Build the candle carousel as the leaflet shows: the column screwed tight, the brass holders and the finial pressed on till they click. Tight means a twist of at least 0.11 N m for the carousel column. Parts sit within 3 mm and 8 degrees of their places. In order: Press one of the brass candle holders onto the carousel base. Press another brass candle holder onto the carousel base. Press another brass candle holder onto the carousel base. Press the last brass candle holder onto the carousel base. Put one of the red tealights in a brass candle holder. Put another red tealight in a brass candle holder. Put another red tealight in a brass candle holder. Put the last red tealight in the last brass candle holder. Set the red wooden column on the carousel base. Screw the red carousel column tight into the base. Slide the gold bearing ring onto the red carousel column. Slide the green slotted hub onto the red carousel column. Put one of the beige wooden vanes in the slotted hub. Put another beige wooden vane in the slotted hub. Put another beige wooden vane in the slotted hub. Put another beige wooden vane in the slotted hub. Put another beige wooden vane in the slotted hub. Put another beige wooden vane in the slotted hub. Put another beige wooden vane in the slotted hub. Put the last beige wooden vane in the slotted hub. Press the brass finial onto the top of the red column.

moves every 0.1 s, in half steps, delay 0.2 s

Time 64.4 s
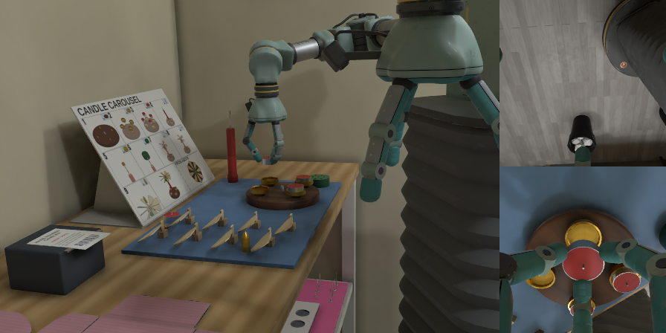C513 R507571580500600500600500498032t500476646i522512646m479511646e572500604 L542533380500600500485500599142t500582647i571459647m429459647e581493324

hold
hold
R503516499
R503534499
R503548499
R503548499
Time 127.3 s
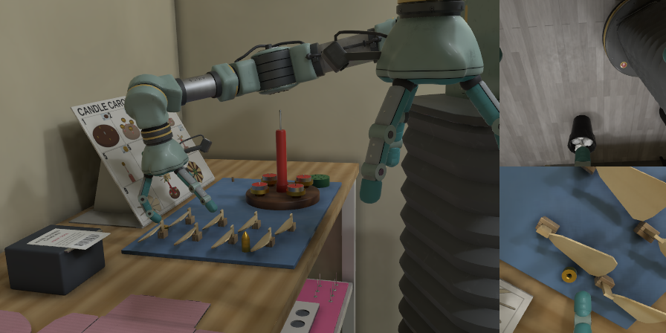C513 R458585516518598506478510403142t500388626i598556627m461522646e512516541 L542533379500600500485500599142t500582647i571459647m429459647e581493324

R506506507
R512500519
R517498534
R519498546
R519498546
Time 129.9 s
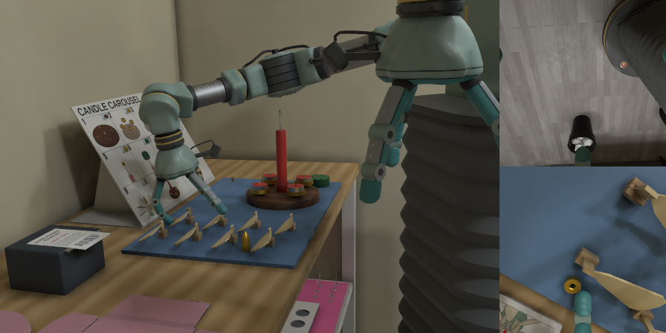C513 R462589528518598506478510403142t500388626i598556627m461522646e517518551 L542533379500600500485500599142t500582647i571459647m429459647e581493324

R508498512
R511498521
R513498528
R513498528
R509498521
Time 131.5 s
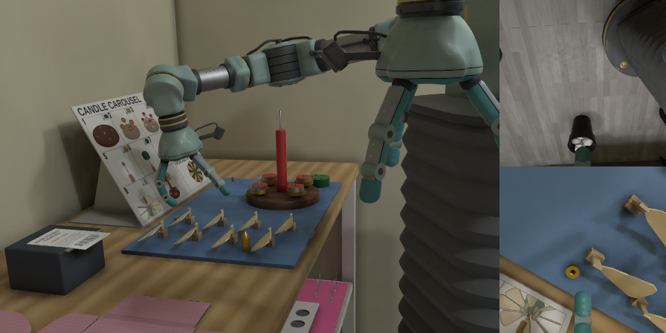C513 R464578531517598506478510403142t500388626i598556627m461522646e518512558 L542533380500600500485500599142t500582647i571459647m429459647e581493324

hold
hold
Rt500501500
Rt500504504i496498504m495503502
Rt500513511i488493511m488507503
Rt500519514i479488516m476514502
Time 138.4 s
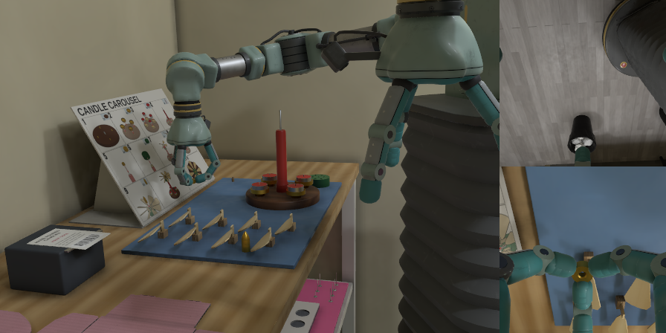C513 R466573538499600500567501425013t500485632i512507632m487507632e526509571 L542533380500600500485500599142t500582647i571459647m429459647e581493324

R614402561
R612402561
R612402561
R612400561
R612402561
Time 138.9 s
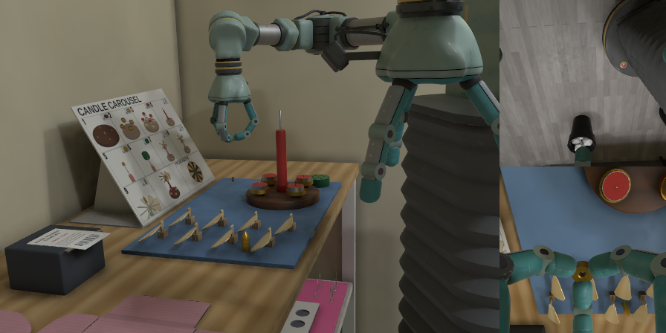C513 R488553551499600500567501425013t500485632i512507632m487507632e544498590 L542533380500600500485500599142t500582647i571459647m429459647e581493324

R610414560
R603432557
R580470544
R552504528
R526520512
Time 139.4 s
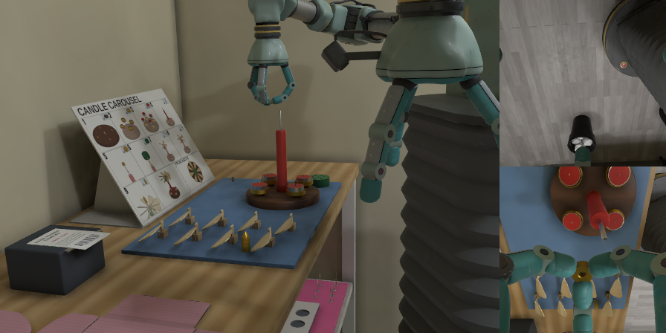C513 R510535564499600500566501425013t500485632i512507632m487507632e565493602 L542533380500600500485500599142t500582647i571459647m429459647e581493324

hold
hold
hold
hold
hold
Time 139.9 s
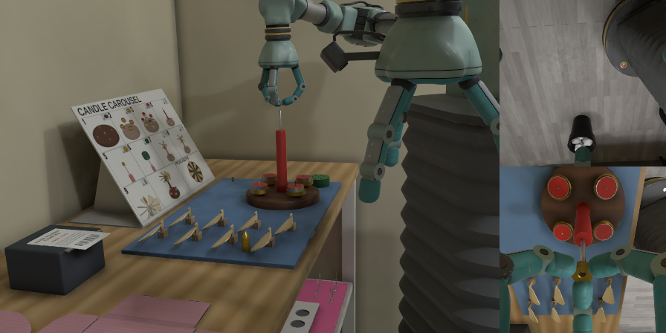C513 R515538566500600500567500425013t500485632i512507632m487507632e572494604 L542533380500600500485500599142t500582647i571459647m429459647e581493324

hold
R503504499
R503510499
R503514499
R504514500
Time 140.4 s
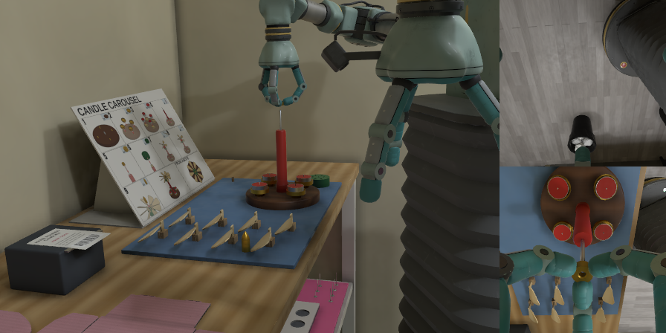C513 R515538566500600500567500425013t500485632i512507632m487507632e572494604 L542533380500600500485500599142t500582647i571459647m429459647e581493324

R502512501
R503512499
R503518499
R503528499
R503542499
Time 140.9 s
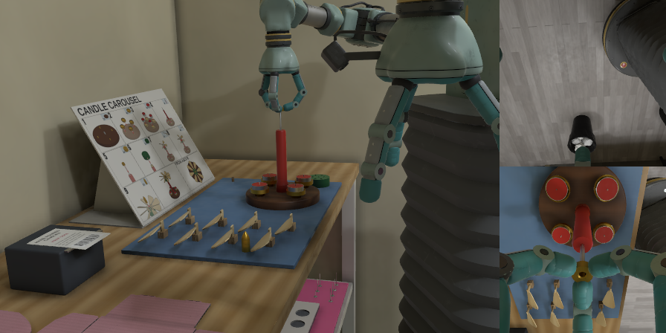C513 R515542566500600500567500425013t500485632i512507632m487507632e573495604 L542533380500600500485500599142t500582647i571459647m429459647e581493324

R503550499
R503546499
R503534499
R503518499
hold
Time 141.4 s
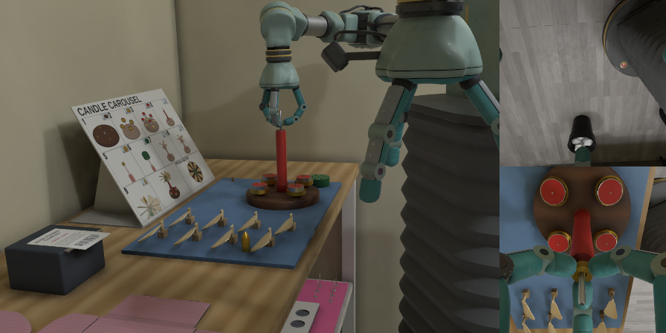C513 R515551566500600500567500425013t500485632i512507632m487507632e573496605 L542533380500600500485500599142t500582647i571459647m429459647e581493324

hold
hold
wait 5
Rt500500501i499500501m502498500
Rt500486511i509506509m490506511
Rt500465517i534520518m466519518
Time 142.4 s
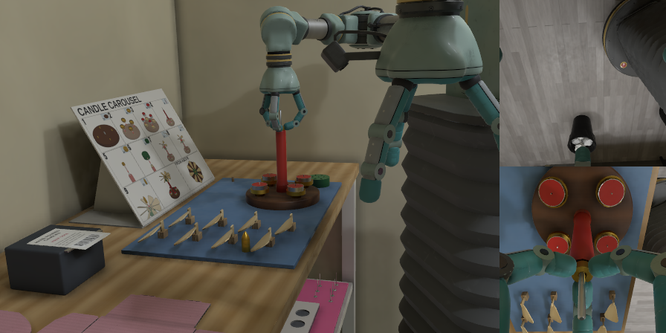C513 R515553566500600500567500425013t500485632i512507632m487507632e574496605 L542533380500600500485500599142t500582647i571459647m429459647e581493324

Rt500447516i548528516m452528516
Rt500452506i549528506m449530513
Rt500468499m463522499
Rt500481497i516509496m481511496
hold
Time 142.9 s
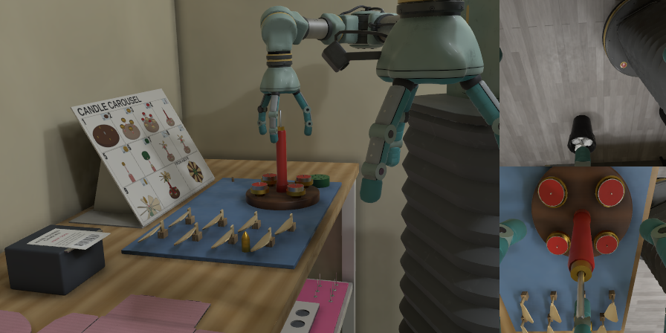C513 R515553566500600500567500425121t500431650i561536650m442533651e574496605 L542533380500600500485500599142t500582647i571459647m429459647e581493324

Rt500495498m496502498
R503484499t500512499i494496499m506496499
R503466499i490494499m510494499
R501434498t500513499m509495499
R501398498t500508499i491495499m509495499
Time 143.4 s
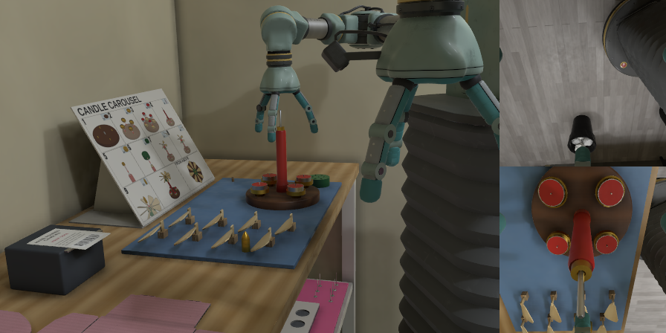C513 R515552566500600500566500425137t500425647i567539647m433538647e574496605 L542533380500600500485500599142t500582647i571459647m429459647e581493324

R519396507t500505500i490494500m510494500
R548428520t500504500i489494500m511494500
R578488542t500504500i489494500m511494500
R596544559t500506500i489494500m511494500
R596582576498500499500t500507500i489494500m511494500e632522517 Le498500499
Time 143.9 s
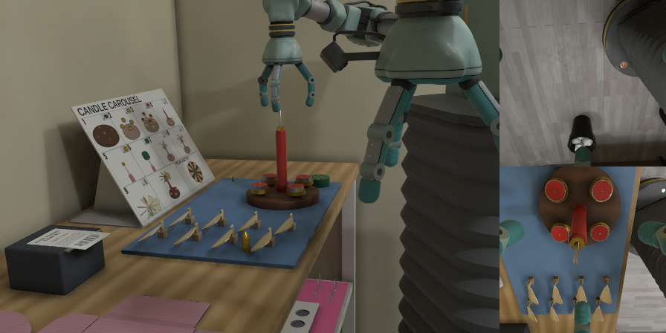C513 R518536568500600500567500425106t500437647i552530646m448530646e574494605 L542533380500600500485500599142t500582647i571459647m429459647e581493324

R589600588t500508500i490494500m510494500e633520509
R571608597t500509500i496497500m505497500e615520500
R555612599t500509500i496498500m504498500e593518496
R539620585t500509500e562518495
R525626558t500502500i495497500m505497500e531520497
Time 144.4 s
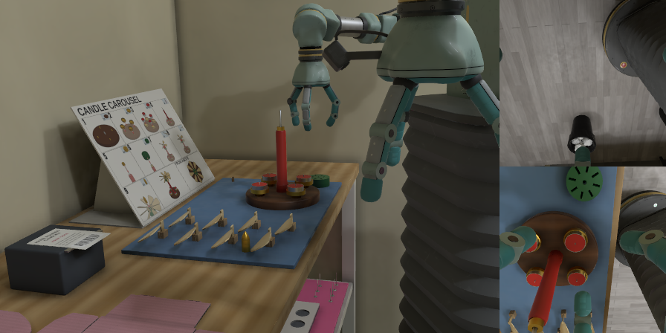C513 R536553585500600499567499425079t500448646i539522646m461522646e600498608 L542533380500600500485500599142t500582647i571459647m429459647e581493324

R514620531t500513498i481489495m519489495
R506600513t500503500i497498500m503498500
R503566503i504502501m496502501
Rt500497501
R503510499
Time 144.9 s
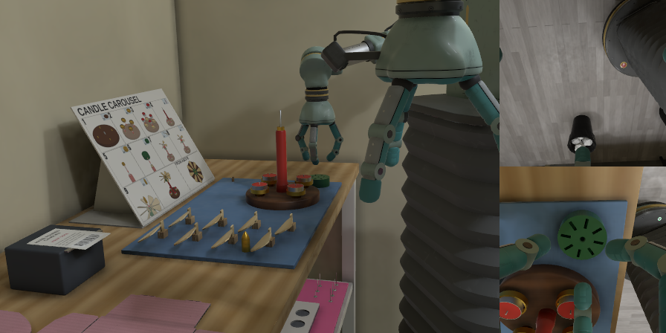C513 R540578595500600499567499425055t500459646i528516645m472516645e607501607 L542533380500600500485500599142t500582647i571459647m429459647e581493324

Rm497502500
R503498499
hold
R503498499
R503508499
R503522499
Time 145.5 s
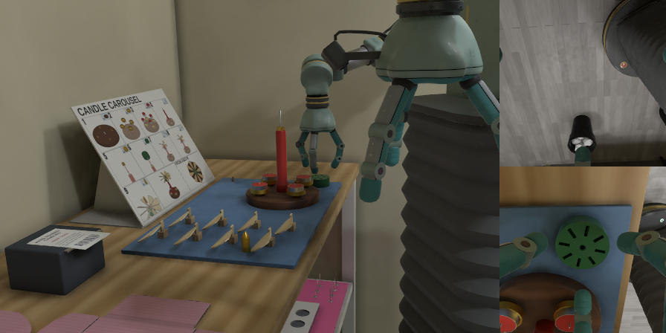C513 R540581595500600500567500425070t500457647i537521647m463522647e606502607 L542533380500600500485500599142t500582647i571459647m429459647e581493324

R503536499
R502544501
R502538501
R503530499
hold
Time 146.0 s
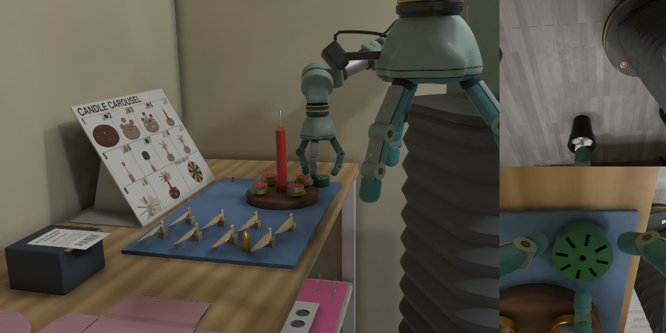C513 R540587595500600500567500425070t500457647i537521647m463522647e605502608 L542533380500600500485500599142t500582647i571459647m429459647e581493324

hold
hold
hold
Rt500505500i495497500m504497500
hold
Rt500505500m504497500
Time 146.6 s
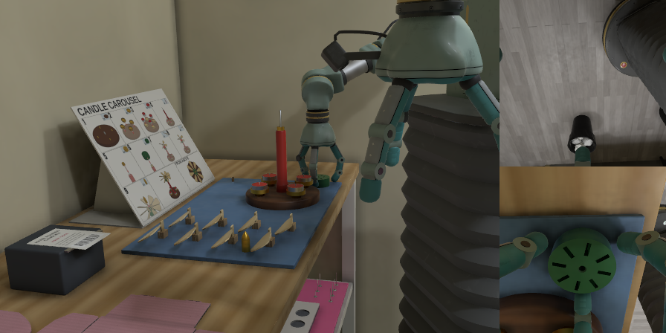C513 R540590595500600500567500425070t500457647i537521647m463522647e603502608 L542533380500600500485500599142t500582647i571459647m429459647e581493324

Rt500505500i495497500m505498500
Rt500505500i495497500m505498500
Rt500505500i495497500m505498500
Rt500499500i500500499m501499500
Rt500504499i494496498m506497498
